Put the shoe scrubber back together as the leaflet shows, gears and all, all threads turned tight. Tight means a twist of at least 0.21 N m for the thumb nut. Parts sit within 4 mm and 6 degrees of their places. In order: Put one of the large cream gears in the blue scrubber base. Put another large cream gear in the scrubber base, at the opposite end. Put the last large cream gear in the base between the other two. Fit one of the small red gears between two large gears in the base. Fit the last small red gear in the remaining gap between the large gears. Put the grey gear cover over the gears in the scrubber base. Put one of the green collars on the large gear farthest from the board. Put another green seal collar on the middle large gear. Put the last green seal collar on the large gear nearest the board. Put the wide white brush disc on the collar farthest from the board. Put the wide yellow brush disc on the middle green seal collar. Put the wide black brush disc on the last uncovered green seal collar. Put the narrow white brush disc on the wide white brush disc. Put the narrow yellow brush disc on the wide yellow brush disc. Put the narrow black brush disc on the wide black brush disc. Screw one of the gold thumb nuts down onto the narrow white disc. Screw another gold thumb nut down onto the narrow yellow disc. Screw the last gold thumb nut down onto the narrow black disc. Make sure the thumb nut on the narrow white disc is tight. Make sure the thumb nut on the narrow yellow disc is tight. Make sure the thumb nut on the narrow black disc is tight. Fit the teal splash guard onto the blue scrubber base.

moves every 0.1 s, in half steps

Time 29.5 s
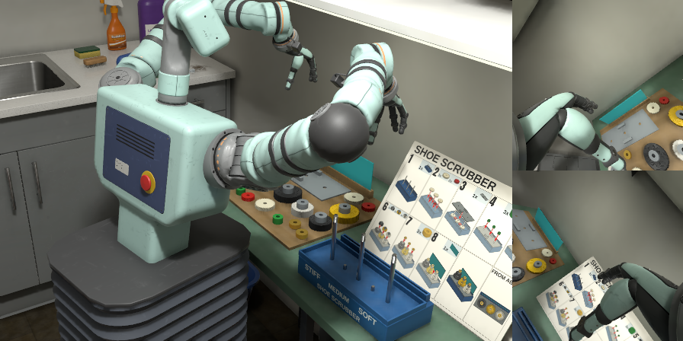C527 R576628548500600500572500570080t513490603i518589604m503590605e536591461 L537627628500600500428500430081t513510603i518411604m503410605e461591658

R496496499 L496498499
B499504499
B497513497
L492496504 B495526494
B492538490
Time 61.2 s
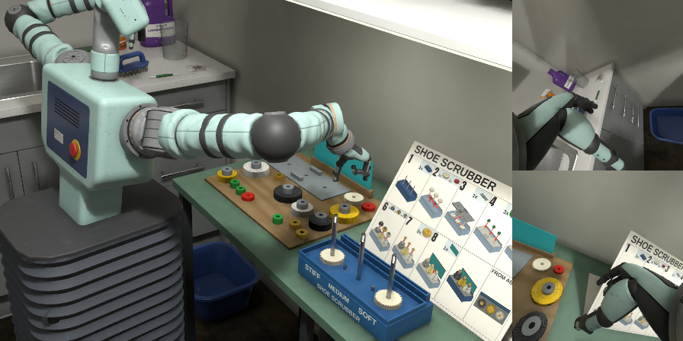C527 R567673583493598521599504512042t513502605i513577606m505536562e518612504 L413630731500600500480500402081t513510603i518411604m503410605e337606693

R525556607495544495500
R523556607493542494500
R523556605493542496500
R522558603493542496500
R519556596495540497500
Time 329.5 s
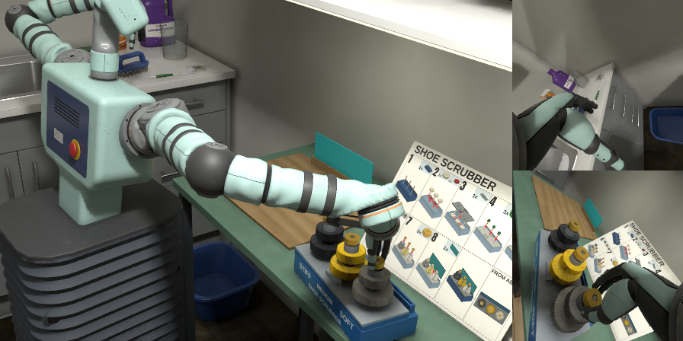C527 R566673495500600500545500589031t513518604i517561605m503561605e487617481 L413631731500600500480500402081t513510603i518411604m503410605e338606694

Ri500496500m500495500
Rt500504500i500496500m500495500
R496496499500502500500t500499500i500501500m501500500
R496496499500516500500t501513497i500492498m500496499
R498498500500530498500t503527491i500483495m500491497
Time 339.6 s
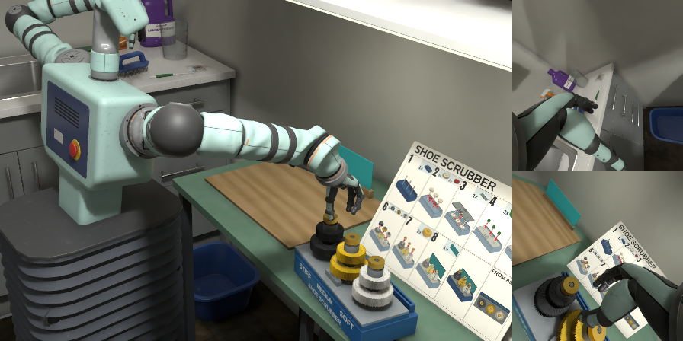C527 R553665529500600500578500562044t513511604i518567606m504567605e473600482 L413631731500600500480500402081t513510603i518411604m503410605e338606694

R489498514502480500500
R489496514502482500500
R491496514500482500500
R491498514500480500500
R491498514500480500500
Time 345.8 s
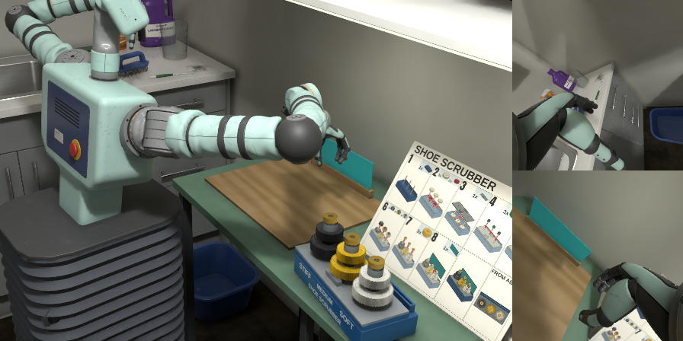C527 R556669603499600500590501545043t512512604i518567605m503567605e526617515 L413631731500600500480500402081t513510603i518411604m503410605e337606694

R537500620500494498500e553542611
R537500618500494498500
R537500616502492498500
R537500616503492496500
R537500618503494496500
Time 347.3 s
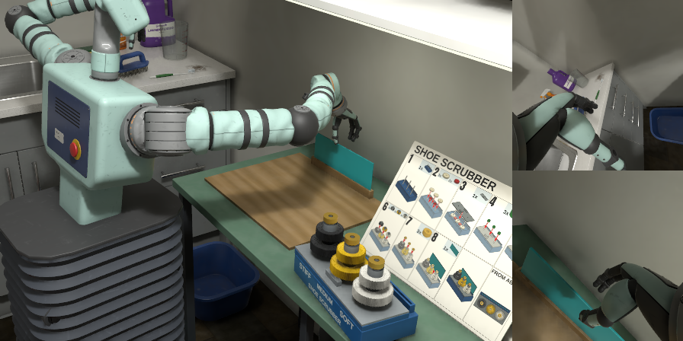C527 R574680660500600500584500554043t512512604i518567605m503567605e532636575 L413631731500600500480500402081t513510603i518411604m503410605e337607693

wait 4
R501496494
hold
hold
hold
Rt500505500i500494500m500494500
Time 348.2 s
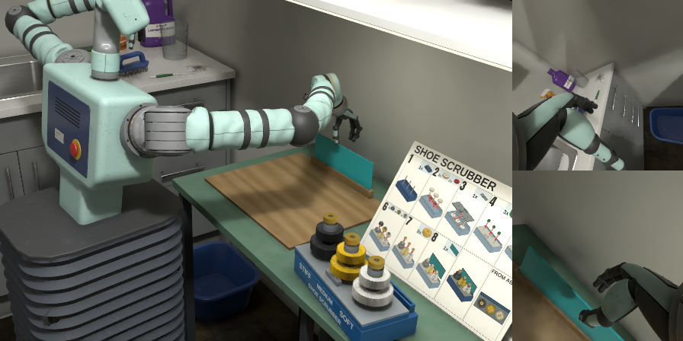C527 R574680659500600500584500554043t512512604i518567605m503567605e532636575 L413631731500600500480500402081t513510603i518411604m503410605e337607693

Rt500511500i500489500m500489500
Rt500512500i500488500m500489500
Rt501510499i500494499m500497499
Rt500499500i500499500m500498500
R498498498t500502500i500499500m500498500
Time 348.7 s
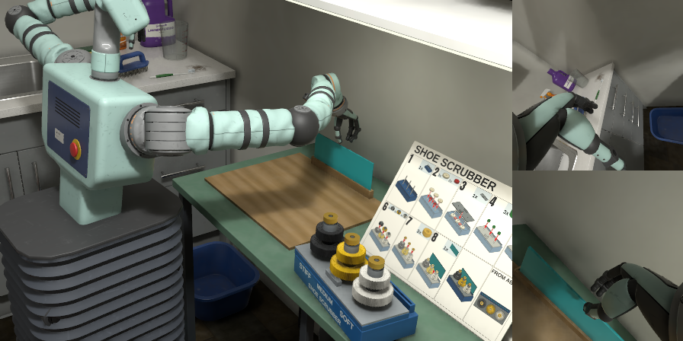C527 R574680659500600500584500554021t513523604i518556605m503557605e532636575 L413631731500600500480500402081t513510603i518411604m503410605e337607693

R496510497t501510497i499491498m500494499
R495522497t500500501i500499500m500498500
R496530497t501505499i500496499m500497499
R499532496t501515495i500491497m500494498
R499528496t500498501i500502501m500501501
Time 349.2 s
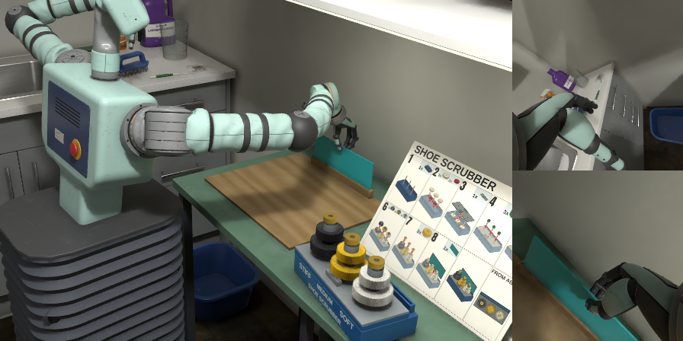C527 R573688659500600500584500554003t514533602i518548603m503550604e532639575 L413631731500600500480500402081t513510603i518411604m503410605e337607693

R498522498m500503501
R498514498t499489503i500508502
R498504498t500495501i500503501
R499500496i500501500
hold
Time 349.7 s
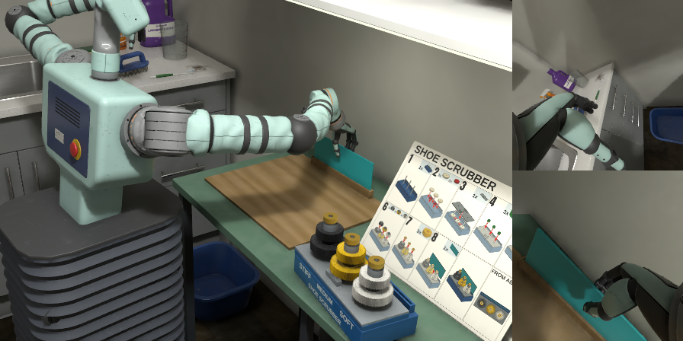C527 R573691659500600500584500554018t513524605i518555605m503555605e531641575 L413631731500600500480500402081t513510603i518411604m503410605e337607693

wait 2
Rt500503500i500497500m500497500
Rt500505500i500495500m500495500
Rt500505500m500495500
Rt500505500i500495500m500495500
Rt500505500i500495500m500495500
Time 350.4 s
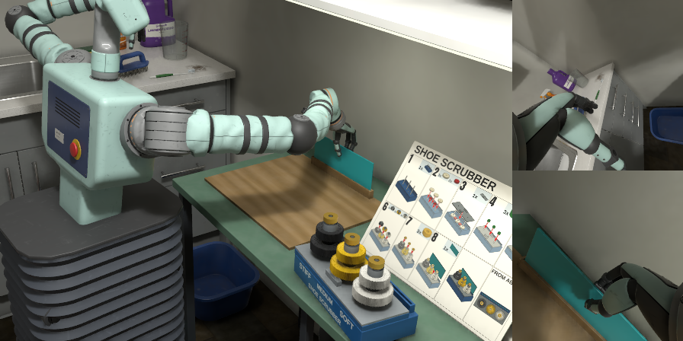C527 R573691659500600500584500554007t513529605i518549605m503549605e531641575 L413631731500600500480500402081t513510603i518411604m503410605e337607693

Rt500505500i500495500m500495500
Rt500505500i500494500m500495500
Ri500495500
Rt500504499i500497499m500499499
Rt501509496i499495497m500498498
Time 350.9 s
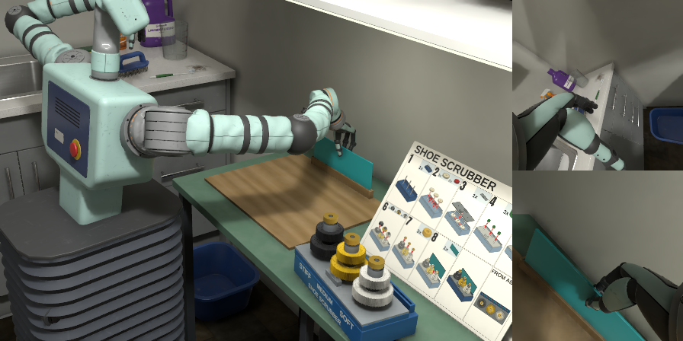C527 R573691659500600500584500554001t513532605i518545606m503546606e531641575 L413631731500600500480500402081t513510603i518411604m503410605e337607693

Rt501512495i499494496m500497497
hold
R498492498
R498472498t501510496
R497446493e504470499
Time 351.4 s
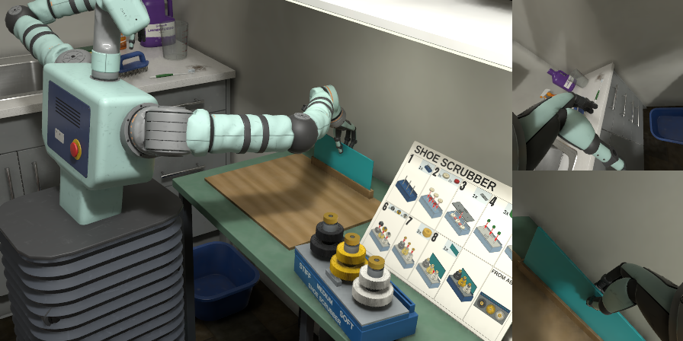C527 R573687659500600500584500554000t513533604i517546605m503546605e532640575 L413631732500600500480500402081t513510603i518411604m503410605e337607693

R489422475500502502500e511456476
R475412454e518454453
R460428424498502500500e520460422
R449448400498504500500e516464401
R448460387498504502500
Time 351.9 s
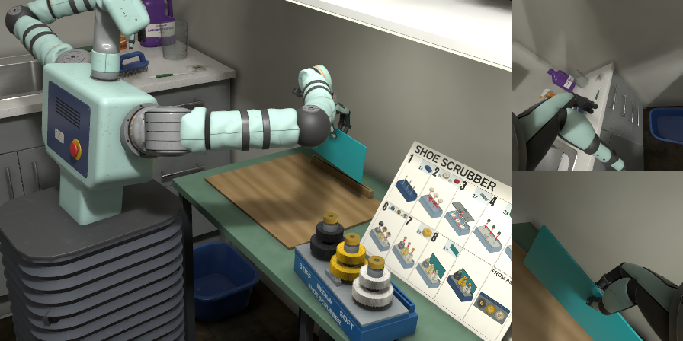C527 R564669641501600500586499551000t513533604i517546605m503546605e536628557 L413631731500600500480500402081t513510603i518411604m503410605e337607693

R450464386498504502500
R459468381498504502500
R470472377496504501500
R483478376495504503500
R494482372497504504500
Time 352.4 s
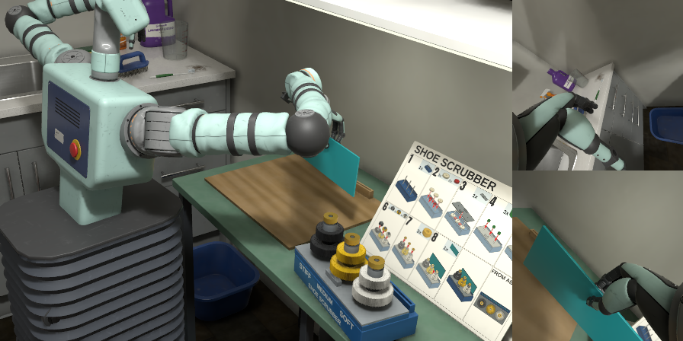C527 R556663608502600499587499548000t513534604i517546605m503546605e531619525 L413631731500600500480500402081t513510603i518411604m503410605e337607694

R504486370498504502500
R514490372498504502500
R522492374498506502500
R526494375
R528496375496504499500
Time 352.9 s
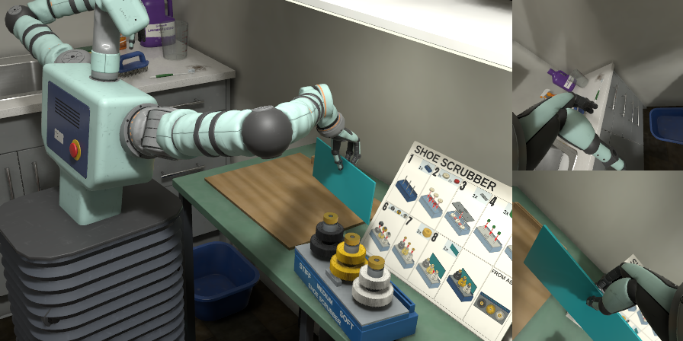C527 R561661573501600498589500545000t513534604i517546605m503546605e511607498 L413631731500600500480500402081t513510603i518411604m503410605e337607694

R530496375496504499500
R529496377498504500500
R530496375498504500500e439478471
R530496375498506500500
R529498379
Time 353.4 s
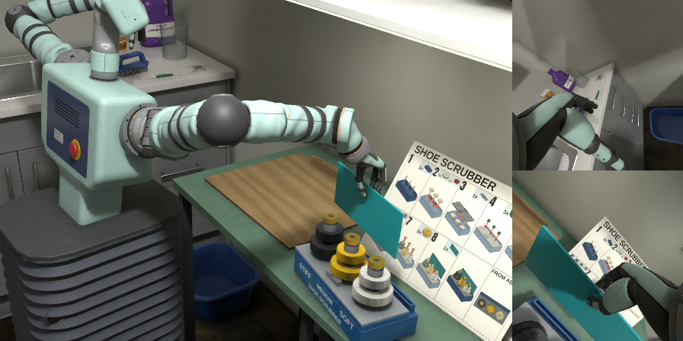C527 R570661539501600496591500541000t513534604i517546605m503546605e492598489 L413631731500600500480500402081t513510603i518411604m503410605e338606694

R525516391498504500500
R521532408
R512540443496502497500
R502538478
R498522498498500500500
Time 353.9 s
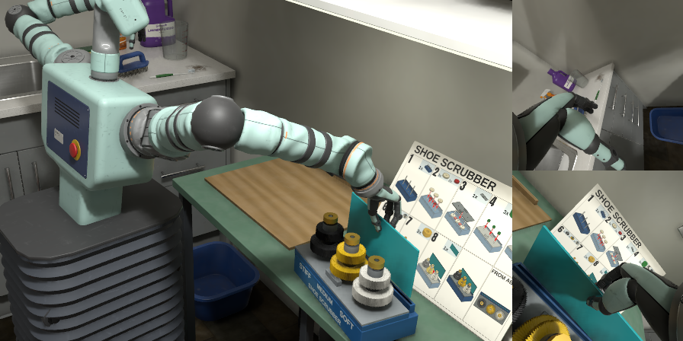C527 R574671522502600495592500539000t513534604i517546605m503546605e489599487 L414631731500600500480500402081t513510603i518411604m503410605e338606694

hold
hold
hold
hold
hold
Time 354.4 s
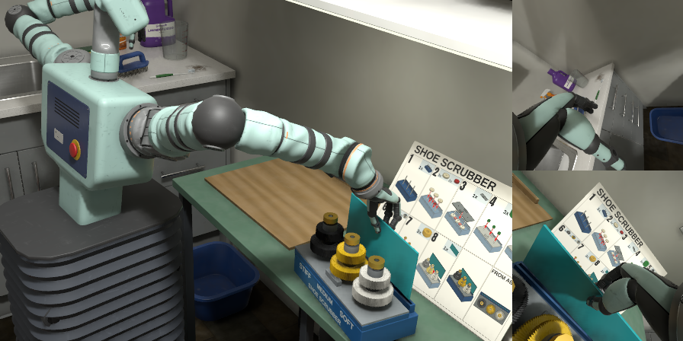C527 R574671522502600495592500539000t513534604i517546605m503546605e490599488 L413631731500600500480500402081t513510603i518411604m503410605e338606694

R498496502
R497496504
hold
Rt500509497i500492497m501497499
hold
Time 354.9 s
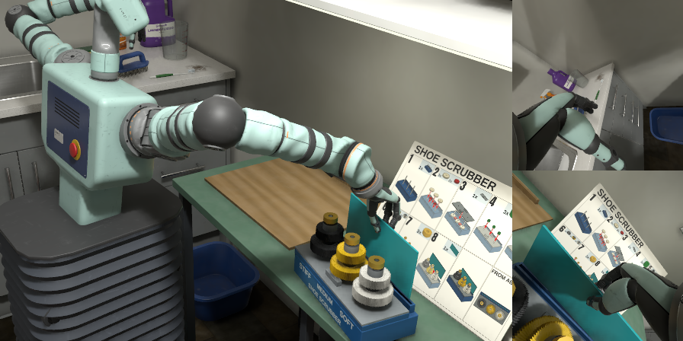C527 R574671523502600495592500539000t513533604i518546605m503546605e490599488 L413631731500600500480500402081t513510603i518411604m503410605e338606694

hold
hold
hold
hold
hold
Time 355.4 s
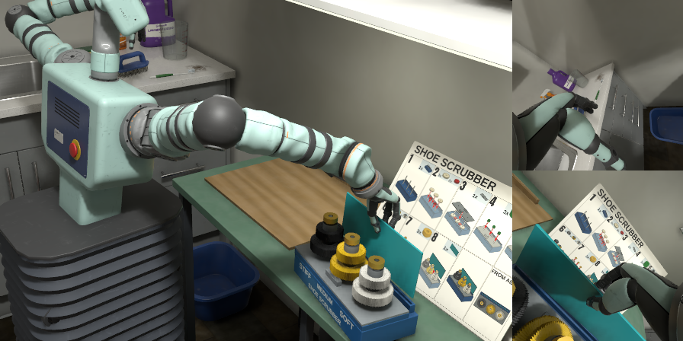C527 R574671523502600495592500539000t513533604i518545605m504546605e490599488 L413631731500600500480500402081t513510603i518411604m503410605e338606694

hold
R499498504495504497500
R501498506489508494500
R499498504491506496500
R498500502
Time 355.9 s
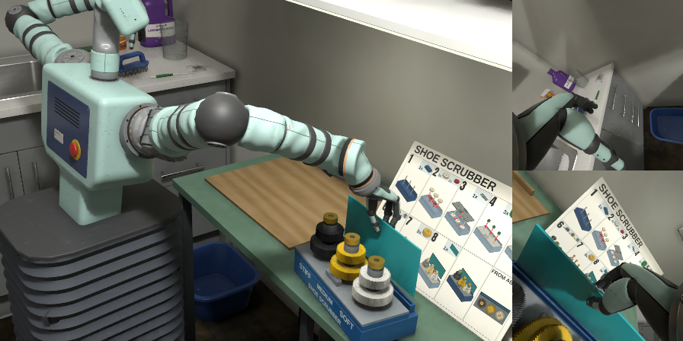C527 R574672524504599489593500536000t513533604i518545605m504546605e491598489 L413631731500600500480500402081t513510603i518411604m503410605e338606694

hold
hold
hold
hold
hold
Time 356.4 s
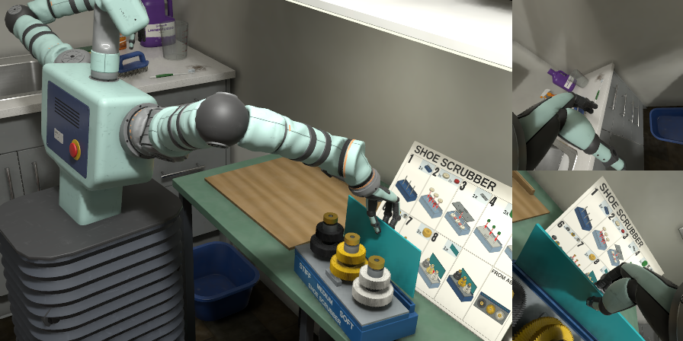C527 R574672524504599489593500536000t513533604i518545605m504546605e491598489 L413631731500600500480500402081t513510603i518411604m503410605e338606694

Rt502509497i499494498
hold
hold
hold
R501494494
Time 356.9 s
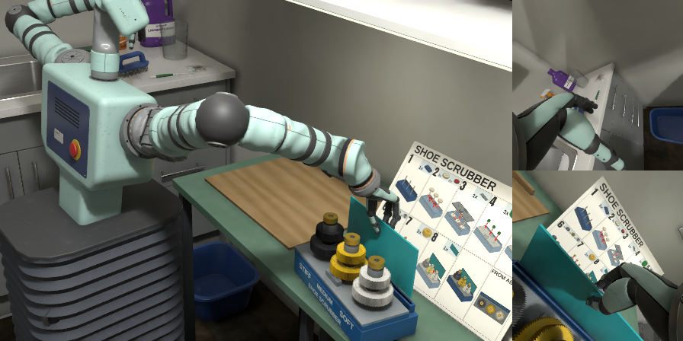C527 R574672524504599489593500536000t513533604i518545605m504546605e491598489 L413631731500600500480500402081t513510603i518411604m503410605e338606694

R504494489
R504498493
hold
R498498500
hold
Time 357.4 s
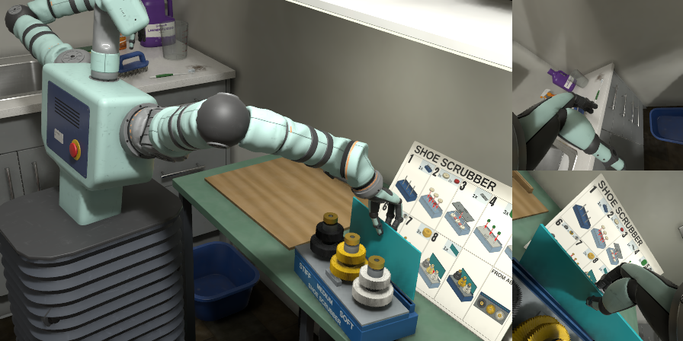C527 R575672522504599489593500536000t513533604i518545605m504546605e492598489 L413631731500600500480500402081t513510603i518411604m503410605e338606694

hold
hold
hold
hold
hold
hold
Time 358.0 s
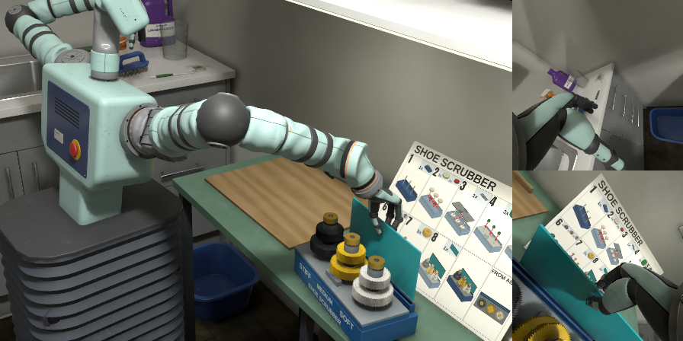C527 R575672522504599489593500536000t513533604i518545605m504546605e492598489 L413631731500600500480500402081t513510603i518411604m503410605e338606694

hold
hold
R498492500
R496490499
R493490503500496498500
R492492509500492498500
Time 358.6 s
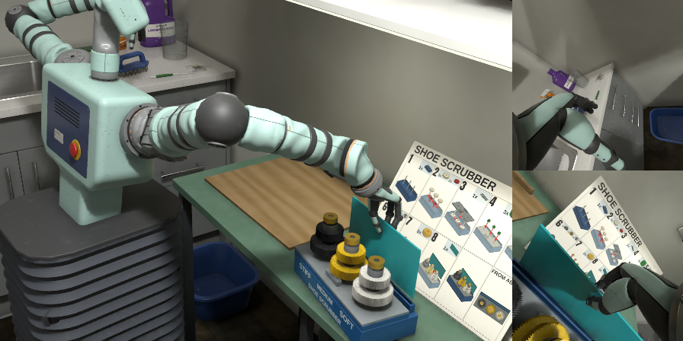C527 R575671523505599489593499537000t514533604i518545605m504546605e491598489 L413631731500600500480500402081t513510603i518411604m503410605e338606694

R493496507500494500500
R495500503
R498500500
hold
hold
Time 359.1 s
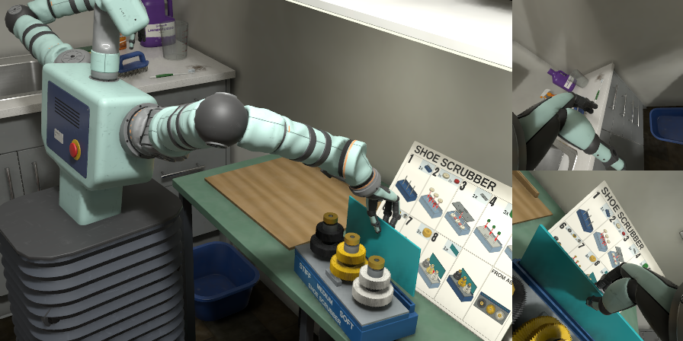C527 R574672524505599489592500539000t514533604i518545605m504546605e491598489 L413631731500600500480500402081t513510603i518411604m503410605e338606694

hold
hold
hold
Ri499493497
hold
hold
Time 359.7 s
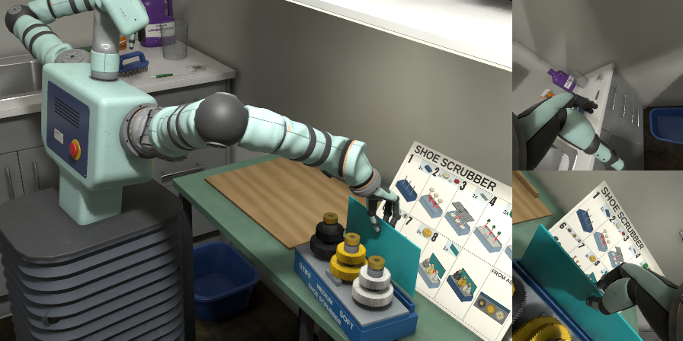C527 R574672524505599489592500539000t513533604i518545605m504546605e491598489 L413631731500600500480500402081t513510603i518411604m503410605e338606694

R498498500
R496500499
R496502499
R498502500
R498504500
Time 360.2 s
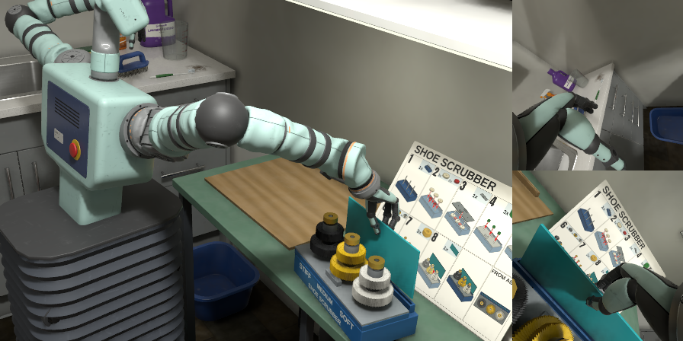C527 R574673524505599489592500539000t513533604i518545605m504546605e491598489 L413631731500600500480500402081t513510603i518411604m503410605e338606694

R498506500
hold
hold
hold
R495496505
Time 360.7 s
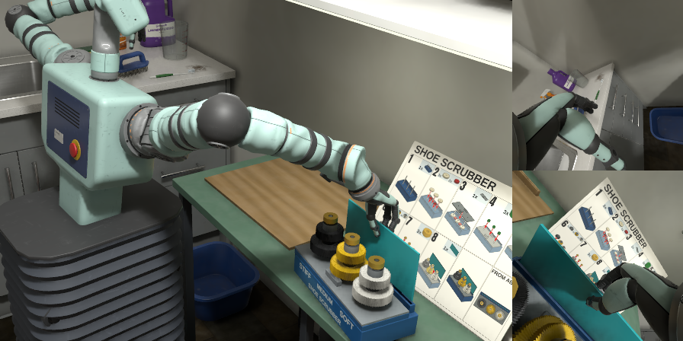C527 R574674524505599489592500539000t513533604i518545605m504546605e492598489 L413631731500600500480500402081t513510603i518411604m503410605e338606694

R494498509
R495500505502500500500
R496500499504500499500
R497500495506500499500
R497502493
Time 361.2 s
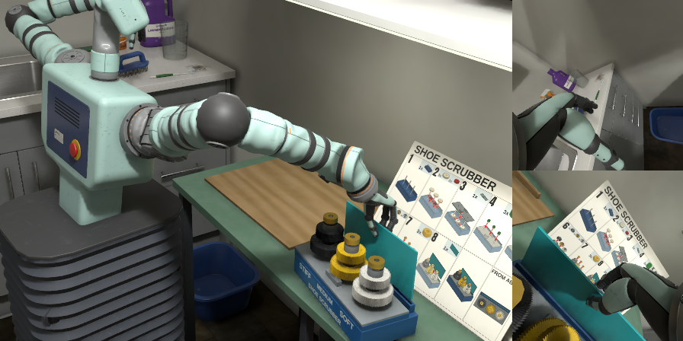C527 R573675525505600492592498539000t513533604i518545605m504546605e492598489 L413631731500600500480500402081t513510603i518411604m503410605e338606694

R497502493504500499500e497508495
R497502493506500499500
R499506496
R498512498
R498512498
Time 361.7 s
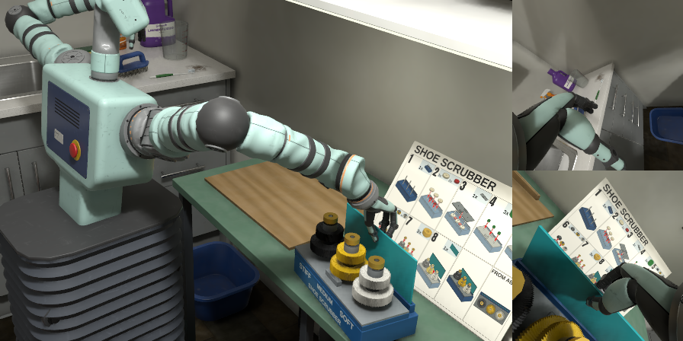C527 R573678524505600495592497539000t513533604i518545605m504546605e492600488 L413631731500600500480500402081t513510603i518411604m503410605e338607694

R499510496
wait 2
R498498500t501507498i500495498m500498499
Rt500502499i500498499m500499499
Rt500499500i500501500m500501500
Rt500499500i500501500
Rt500498500i500502500m500502500
